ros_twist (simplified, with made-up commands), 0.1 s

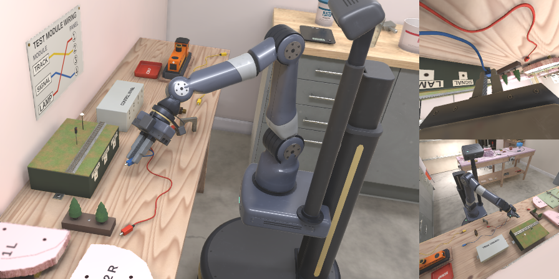R 487 342 71, 40 62 -67, -84 55 1, 12. Base. Camera 225 1281 771, 6 -84 -54, -99 -13 10

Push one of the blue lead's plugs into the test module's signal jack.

twist: {linear: {x: 0.014, y: -0.008, z: 0.008}, angular: {x: -0.04, y: -0.02, z: -0.73}}
gripper: {position: 0.000}
cmd_vel: {linear: {x: 0.000, y: 0.000}, angular: {z: 0.00}}
